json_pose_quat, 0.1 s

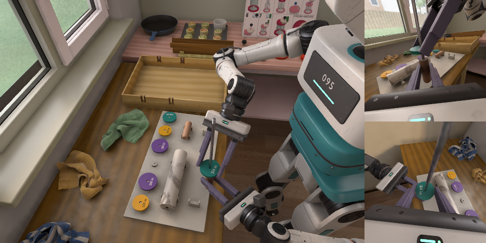R 457 49 159, 42 48 -77, 75 -66 0, 61. L 457 46 89, 48 -86 -18, -87 -48 0, 27. Base. Camera 582 450 808, -8 -68 -73, -99 14 -3
{"right": {"position": [0.457, 0.049, 0.159], "rotation": [0.141, -0.856, -0.389, -0.310], "gripper": 0.061}, "left": {"position": [0.457, 0.046, 0.089], "rotation": [0.326, 0.661, -0.389, 0.553], "gripper": 0.027}, "base": [0.000, 0.000, 0.000]}

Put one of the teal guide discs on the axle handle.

{"right": {"position": [0.457, 0.049, 0.139], "rotation": [0.140, -0.856, -0.389, -0.310], "gripper": 0.049}, "left": {"rotation": [0.326, 0.660, -0.389, 0.554], "gripper": 0.014}}
